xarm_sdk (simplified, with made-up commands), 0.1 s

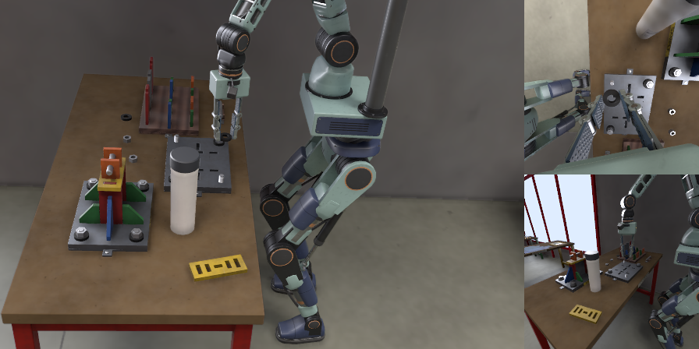R 356 214 943, 0 0 -100, 95 30 0, 36. Base. Camera 456 1716 1839, -12 -82 -56, -99 8 10
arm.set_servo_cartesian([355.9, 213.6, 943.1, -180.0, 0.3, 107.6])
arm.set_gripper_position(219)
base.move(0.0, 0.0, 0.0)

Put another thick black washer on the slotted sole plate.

arm.set_servo_cartesian([356.4, 212.8, 890.1, -180.5, 0.2, 109.6])
arm.set_gripper_position(164)
base.move(0.1, 0.1, 0.0)
